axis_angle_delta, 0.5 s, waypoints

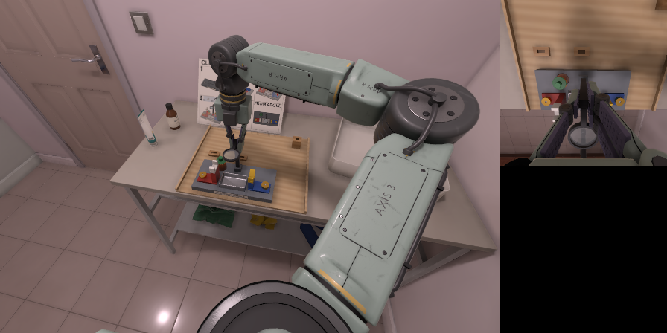R 686 187 139, 0 -1 -100, 7 -100 1, 11. Camera 232 21 568, 65 18 -74, 26 -96 0

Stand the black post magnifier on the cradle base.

position: 0.0 0.0 -1.2; rotation: 0.97 -0.11 0.23 0.1; gripper: 0.7
